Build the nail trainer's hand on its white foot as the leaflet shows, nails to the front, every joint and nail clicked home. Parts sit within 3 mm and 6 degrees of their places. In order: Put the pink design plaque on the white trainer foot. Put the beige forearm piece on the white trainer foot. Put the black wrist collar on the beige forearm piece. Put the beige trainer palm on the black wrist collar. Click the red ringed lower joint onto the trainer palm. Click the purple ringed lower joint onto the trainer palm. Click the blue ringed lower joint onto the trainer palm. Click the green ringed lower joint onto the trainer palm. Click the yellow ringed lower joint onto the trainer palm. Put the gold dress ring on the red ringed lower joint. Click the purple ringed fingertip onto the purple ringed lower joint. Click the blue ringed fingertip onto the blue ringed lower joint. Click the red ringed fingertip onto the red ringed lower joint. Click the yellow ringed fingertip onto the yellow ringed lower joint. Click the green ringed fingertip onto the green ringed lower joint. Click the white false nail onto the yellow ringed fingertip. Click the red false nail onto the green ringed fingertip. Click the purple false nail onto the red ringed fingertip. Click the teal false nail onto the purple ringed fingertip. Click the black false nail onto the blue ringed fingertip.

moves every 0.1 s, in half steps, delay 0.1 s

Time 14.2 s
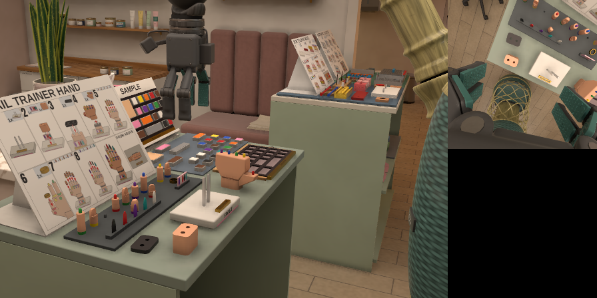C518 R481552474500600500523500597112e575459540

hold
R500486500
R502466501
R510444513
R519426528e540488524
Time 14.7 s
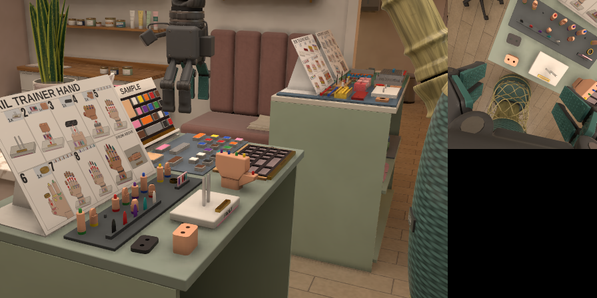C518 R481547474500600500523500597112e576458540

R532428553e552492544
R546446580e566496562
R557470596498498499500e573502576
R560488598e573508578
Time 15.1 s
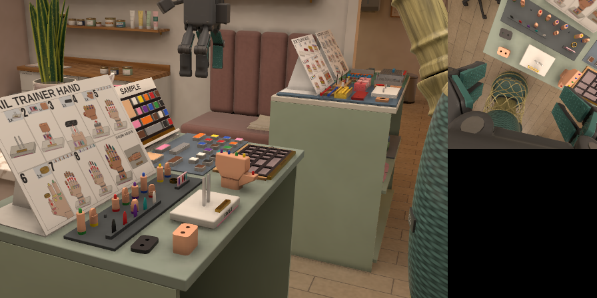C518 R489534488499600500523500597112e588456549

R556498593501498498500e560524588
R551500581e539544602
R536502564e518552596
R524504544e509540566
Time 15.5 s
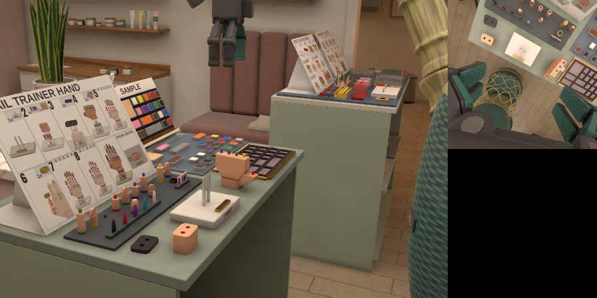C518 R501533507499600499522501598112e601462569

R514502521
R506500505
hold
hold
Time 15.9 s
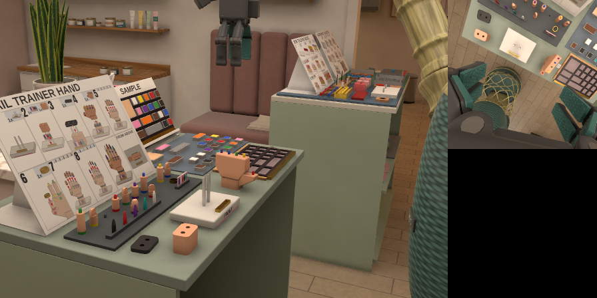C518 R503533511500600500522500598112e603467578

R499498502500498500497
R496490502500494500500
R489492507500486500485
R475528519500472500500
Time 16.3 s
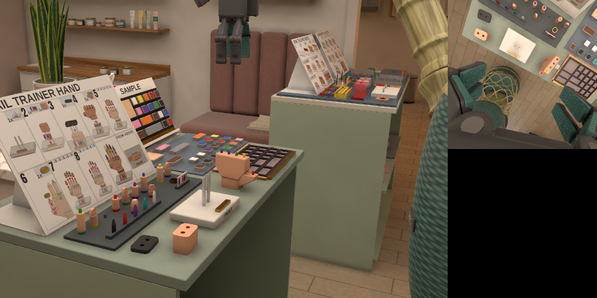C518 R503532512500600500519500598112e603467578

R464568530500458500474e456544539
R457588535500450500500e448556546
R459592536500448500487e451558543
R461588533500448500500e455556538
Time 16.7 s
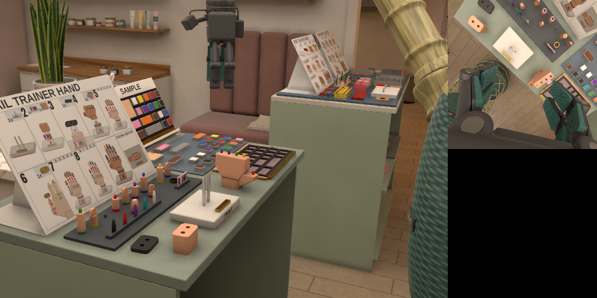C518 R495546518500600500486500599083e595475585

R460588532499448502486e455556534
R457590535500448503500e457556532
R459590536500448503486e458558530
R460588535502448501500e460558527
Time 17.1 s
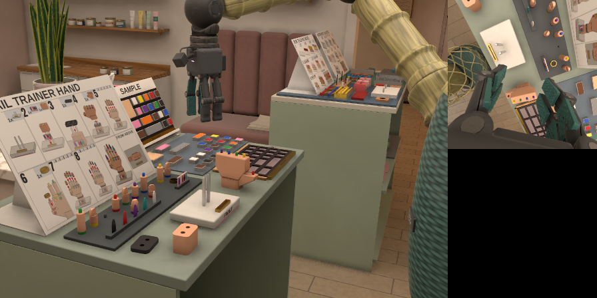C518 R486566526500600500448500586059e585488593

R460588532500448500486e461558523
R458590533499450502500e463558521
R458588533500450503491e464556520
R464582530500454503500e468552515
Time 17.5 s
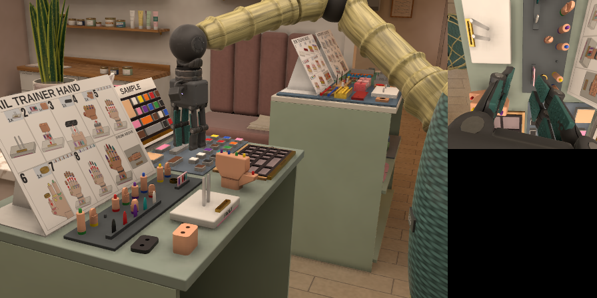C518 R477586534501600500420501560035e576501598

R471574523500464503500e473544512
R483556515502480501500e481532508
R495538503502492501500e489518504
R500518497e497506500
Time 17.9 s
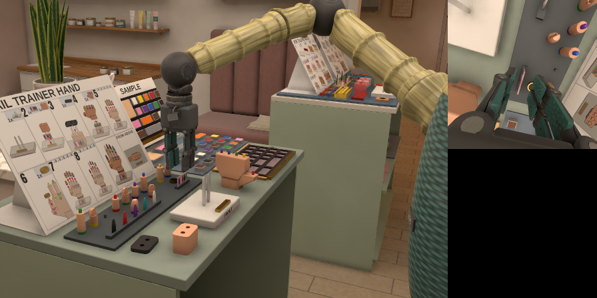C518 R471601538501600500408501540031e569511601

R501504498
hold
hold
R498512496500500500483
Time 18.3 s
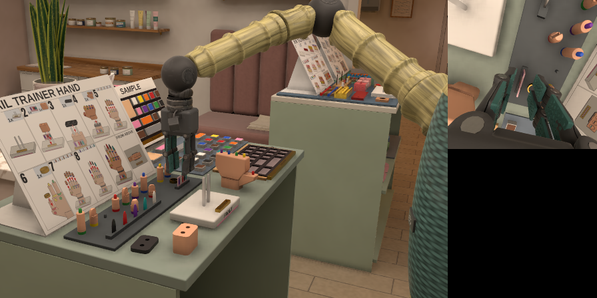C518 R472602538500600500408500539031e569512601

R498524493
R499528494
R500524497
R500514500
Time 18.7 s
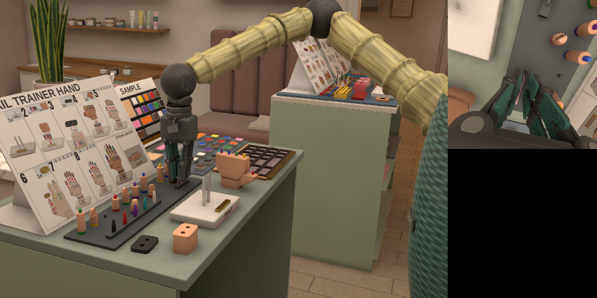C518 R471607537500600500408500539014e567513600

hold
hold
R501498498499500502486
hold
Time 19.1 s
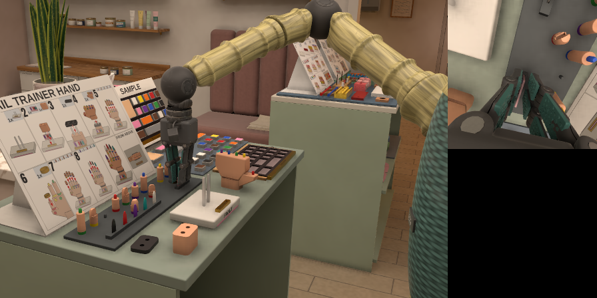C518 R471608537500600500408500539014e567513600

hold
hold
hold
hold
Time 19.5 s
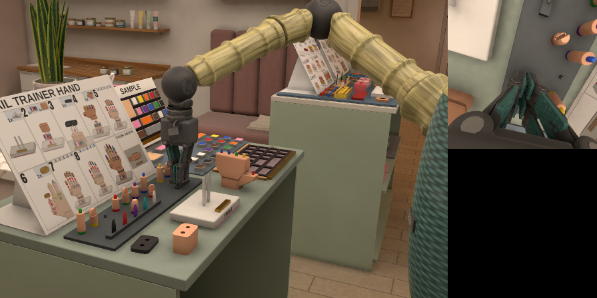C518 R471608537499600500408500539002e567513601

R500482500
R502464497
R515448478497500500500e514484501
R528440458494502501500e520480501
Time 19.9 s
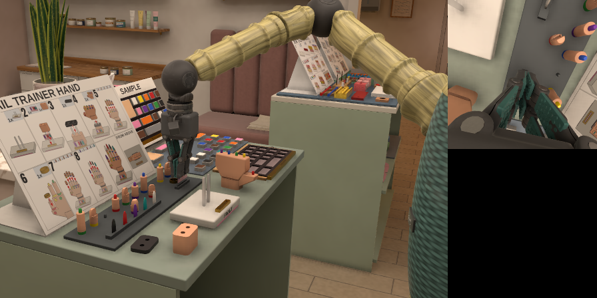C518 R472603537499600499408500539002e568511600

R538438443494502501500e522474497
R544440435493500502500e522474497
R547448430492500504500e522474497
R550454427490500503500e518476496
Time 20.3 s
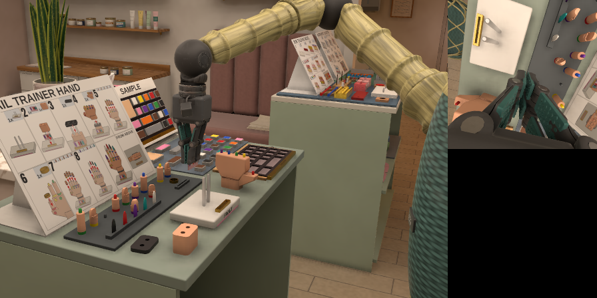C518 R480590524497600495409499540002e573506600

R554468423490500503500e514482496
R553482420490500503500
R551506423490500503500
R546526429490500503500
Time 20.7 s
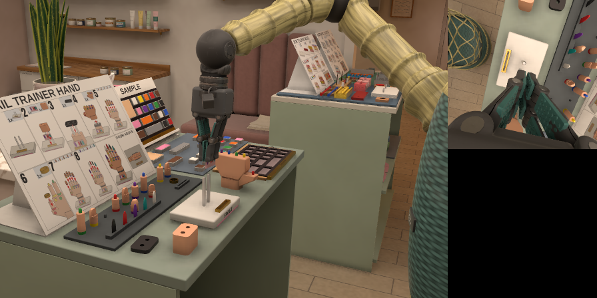C518 R492584507494599489409499541002e576501599

R534550450492500501500e483512499
R520564472494500501500e479522504
R506556489e482520504
R502538497
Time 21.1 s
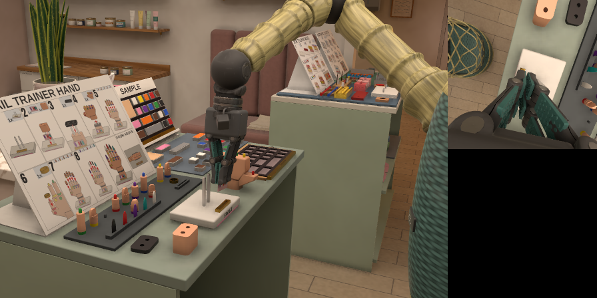C518 R498595498493599484409500541002e573502598

R501518498
hold
hold
hold
R498506499
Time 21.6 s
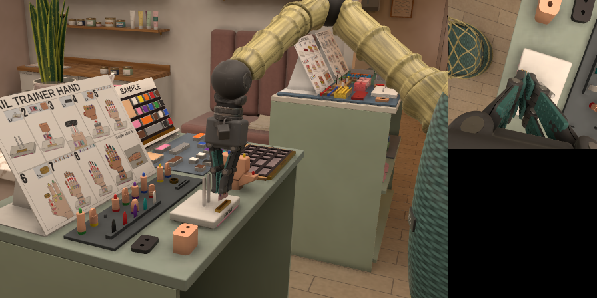C518 R498599498493598484409500541002e572504598

R500514497
R500516497
R500514500
R500508500503500500500
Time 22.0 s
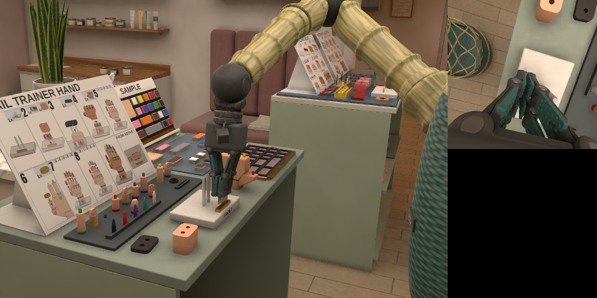C518 R498601498493598484409500541002e571504597

R502510501504500498500
R500510500505500497500
R500512500507500495500
R500512500508500496500
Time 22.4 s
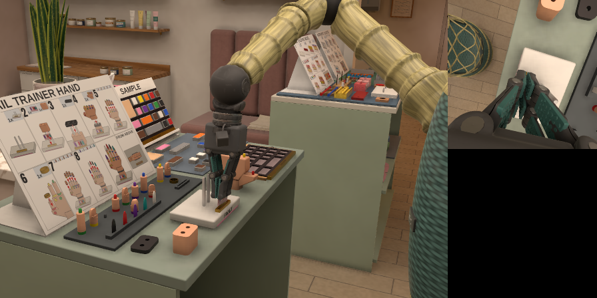C518 R498602498494599487409500540002e569503595

R502512501507500498500
R502512501505502497500
R502512501505502497500
R500514500507500495500e484500488
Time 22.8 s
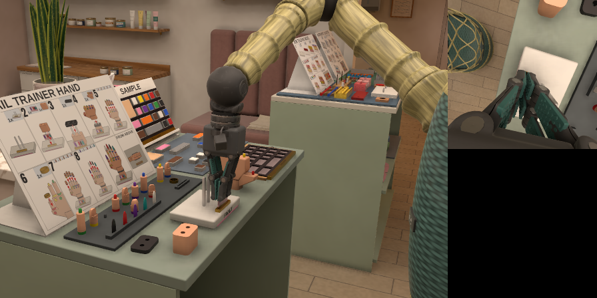C518 R498602497496600493409500541002e566500591

R500514500508500496500e484502488
R498512499507500498500e486498486
R498506499507500498500
hold
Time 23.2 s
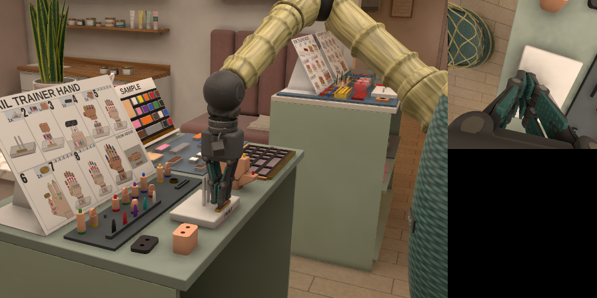C518 R498604497499600498409500541002e563500588

R500502500
hold
hold
R500500500501500498510
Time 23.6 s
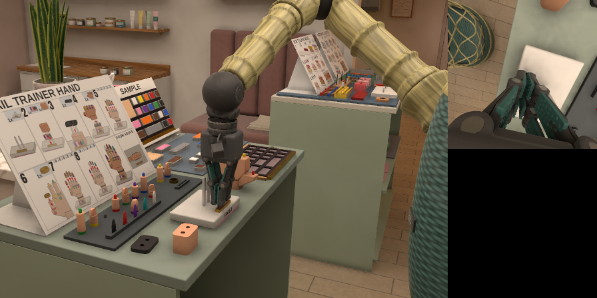C518 R497605497500600499409500541002e562499587

R500500500501500498508
hold
hold
hold
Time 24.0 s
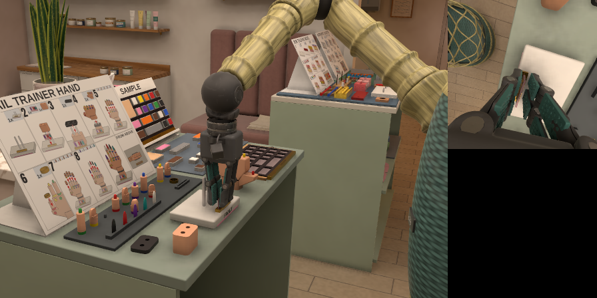C518 R497605497500600500409500541014e562499587

hold
R498482499
R500462500
R501440498
R498428493500500500512e521478499
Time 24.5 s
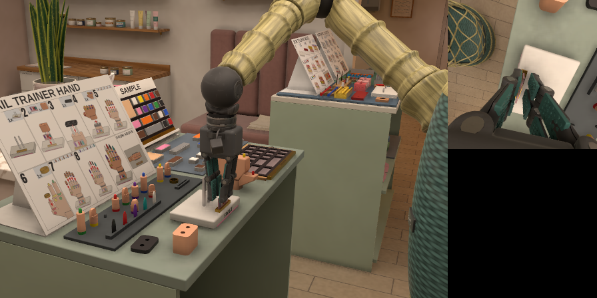C518 R497601497500600500409500541014e564497587

R483442466500498500500e493482477
R468466437500496500524e461482449
R457496415500496500500e438490433
R454516413500496500515e429500426
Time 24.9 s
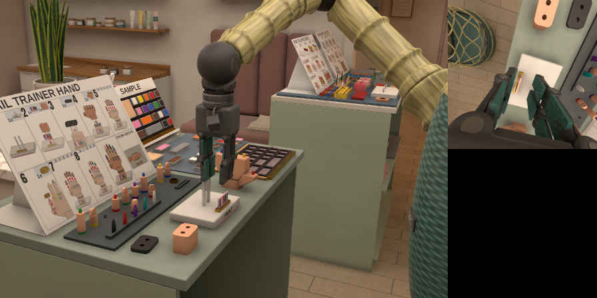C518 R494589490500600500408500539037e562493581

R456528414500494500500e427508424
R457530415500494500512e433510427
R462532422e441514433
R470532435499498502500e451516446
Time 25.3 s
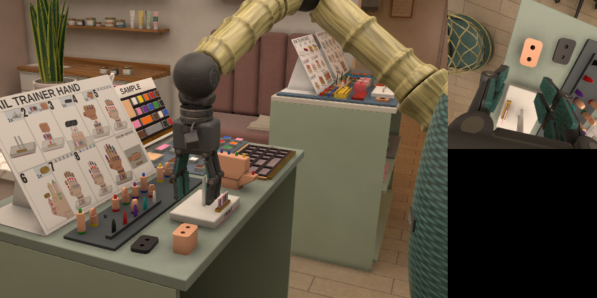C518 R484593471501600500407500536061e547493565

R483534464
R493530489
R500520500
hold
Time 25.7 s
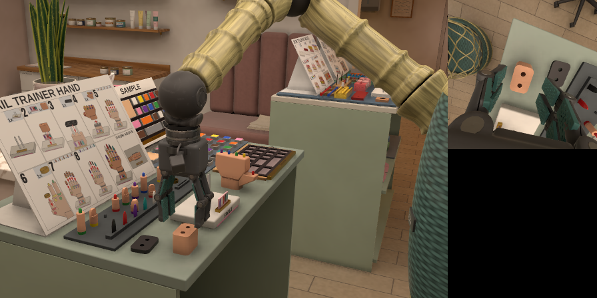C518 R480600463500600500406500535062e539496556

hold
hold
R501512498500498500488
R502524497
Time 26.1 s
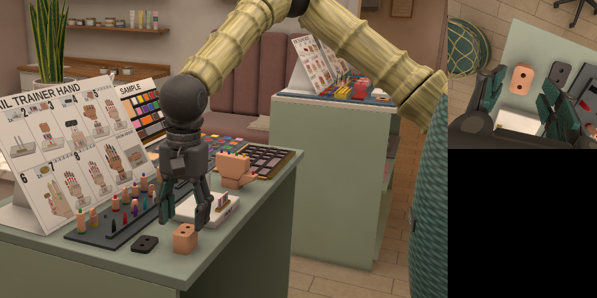C518 R480601462500600500406500535062e539497557

R501528498
R501524498
R501514498
hold
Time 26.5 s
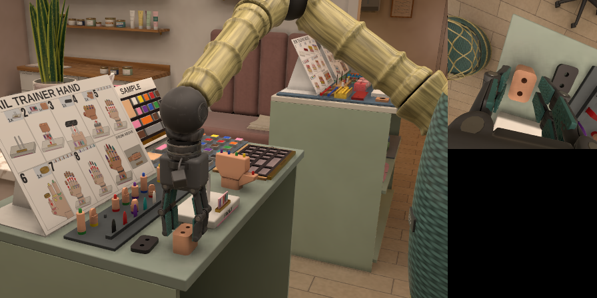C518 R480607462500600500406500534050e537498555

R500500500
R500500500500500500460
R500500500500500500460
R500500500500500500460
R500500500500500500462
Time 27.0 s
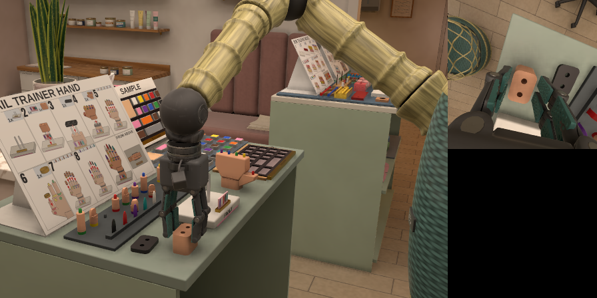C518 R480607462500600500406500534038e537498555

hold
hold
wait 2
R501482498e505498507
R502462504e514490511
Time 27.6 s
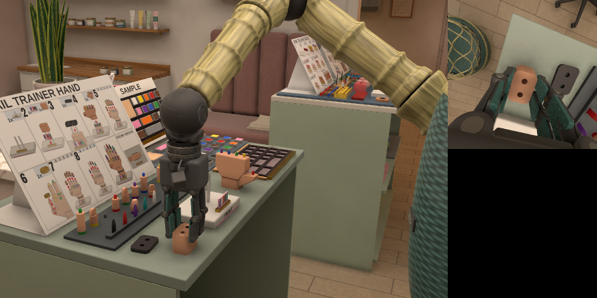C518 R480607462500600500406500534036e537498555

R506446525500502500500e530480526
R511436547e544478545
R513434564500502500500e555480556
R516438574500504500500e560482560
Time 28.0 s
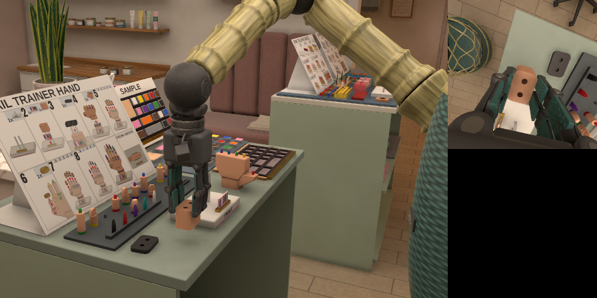C518 R482595469500600500406500535036e543495561

R516438576e561484561
R516440579501504498500e562488560
R518448583501504498500e562494560
R518456583501504498500e562500560
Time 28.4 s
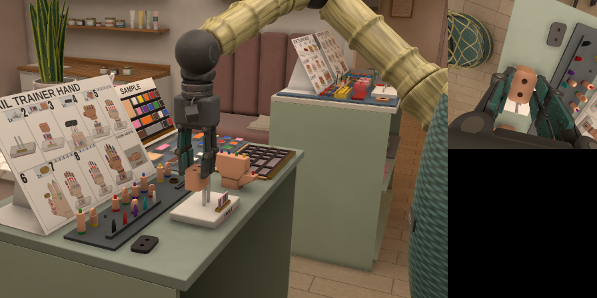C518 R485582486500600499408500538036e557492575

R518476581501504498500e553506555
R514498572e544512548
R508518545503502500500e522514530
R505526517e503510512
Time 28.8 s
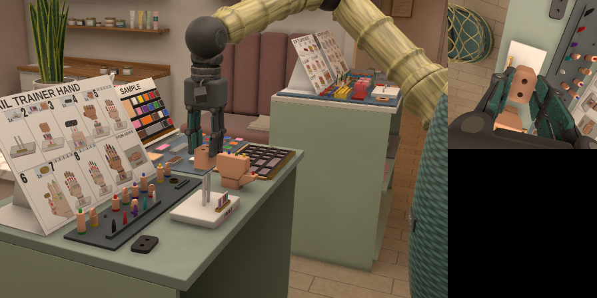C518 R489578503500600499408500540036e569493588

R502518501e496504502
R500506497500500500500e498500499
R500500500
hold
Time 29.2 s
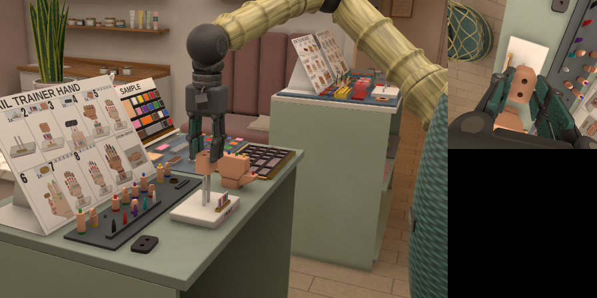C518 R489581504500600500409500541036e569495589

hold
R498504499
R498510499
R498512499
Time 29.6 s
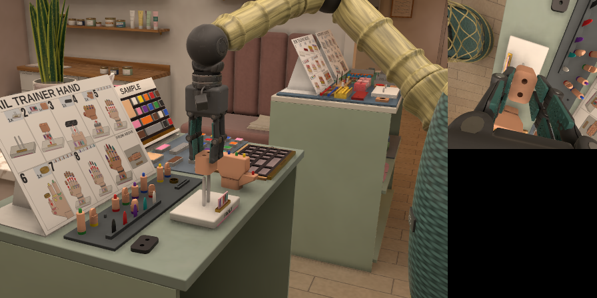C518 R489582504500600500409500541036e569495589

R500512500
R501512498
R501512498
R500508500
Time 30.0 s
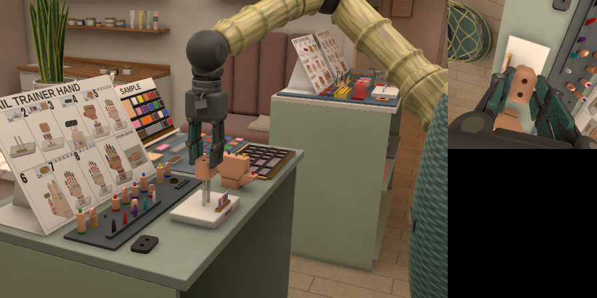C518 R489585504500600500409500540036e568495589

hold
hold
R500516500
R500534500
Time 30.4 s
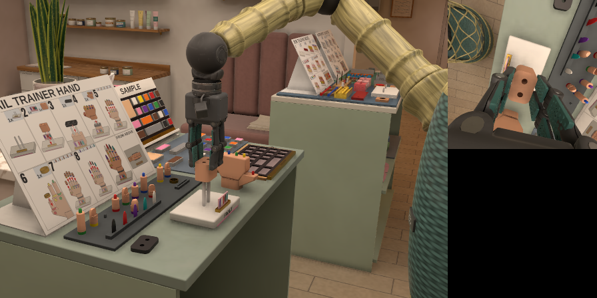C518 R489586504500600499409500540036e568496589

R500548500e483518502
R500550500e482522504
R499548502
R500538500
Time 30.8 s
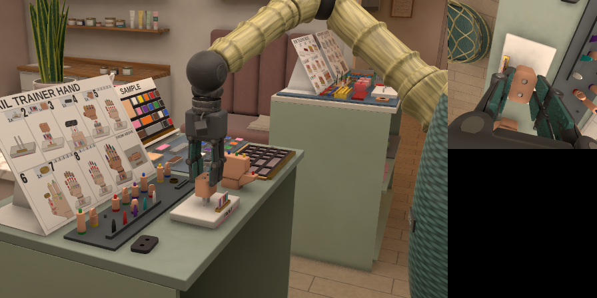C518 R489596504500600500409500540036e565499589

R500528500
R500518500
R500510500
hold
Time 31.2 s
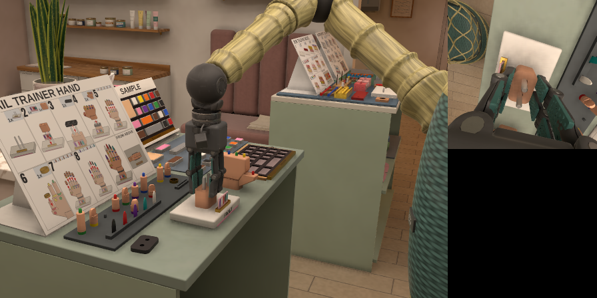C518 R489602504500600500409500540036e563501589

hold
R500500500500500500510
hold
hold
hold
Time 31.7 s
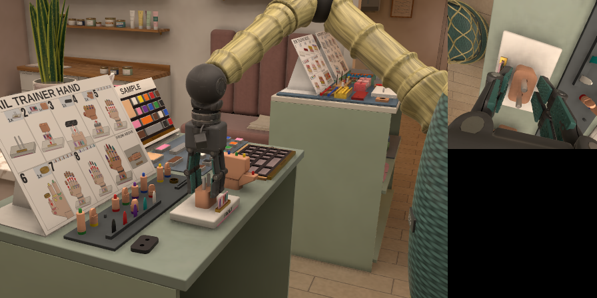C518 R489602504500600500409500540046e563501589

hold
hold
R500482500
R500464500e512492504
R501454498e515490504
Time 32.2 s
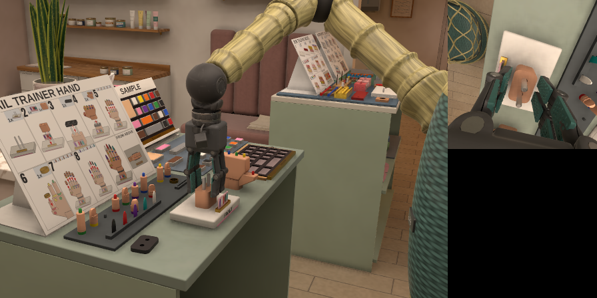C518 R489600504500600500409500540046e563500589

R498454499e513486500
R492452491e506484492
R485454478500498500505
R466476453500496500500
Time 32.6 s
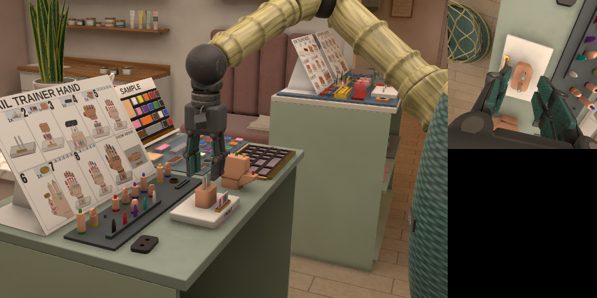C518 R488590503500600500409500540046e566497589

R451500430500496500506e439496439
R442522421501494498500e427506432
R444530422500494500505e427512432
R447536425499494502500e430516434
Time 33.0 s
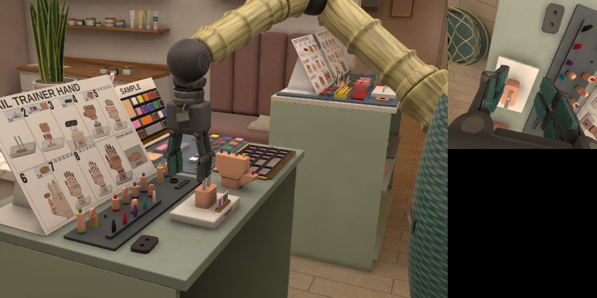C518 R479589490501600500407500537055e554496577

R449542426499496502504e431522435
R447544428499496502500e436526436
R451546430499494502500e440530434
R457546438e448530441
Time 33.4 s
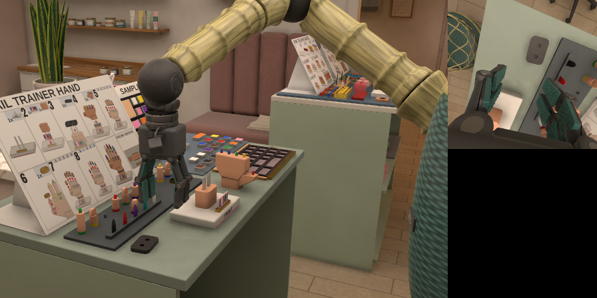C518 R467597474501600500406501534063e539501562

R464544451500496503500e456528452
R478538473
R493532489499500502503
R500518500
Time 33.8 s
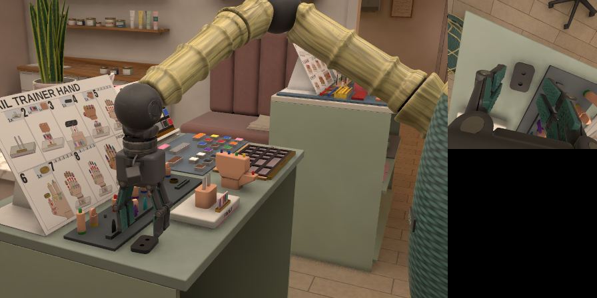C518 R459607463500600500405500531063e530507552

hold
hold
hold
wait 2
R502508501500498500487
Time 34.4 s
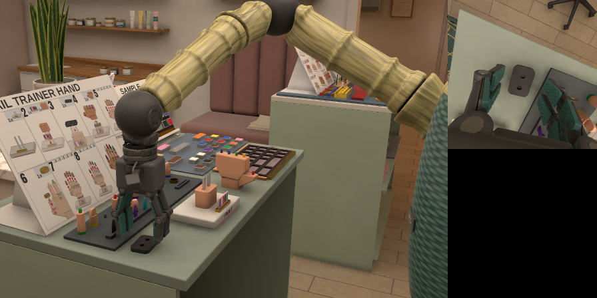C518 R459609463500600500405500531066e529507552

R504518501
R503522500500498500500
R500518500
hold
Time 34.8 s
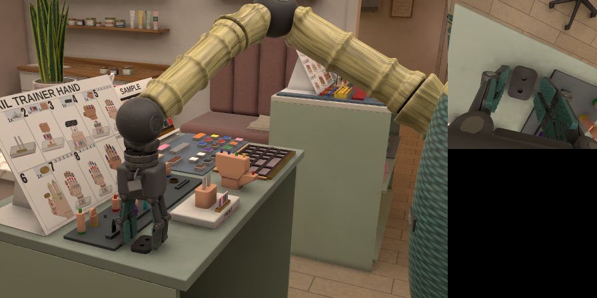C518 R460613464500600500405500530054e528508552

R501504498500500500460
R500504500500500500460
R500502500500500500460
R500502500500500500490
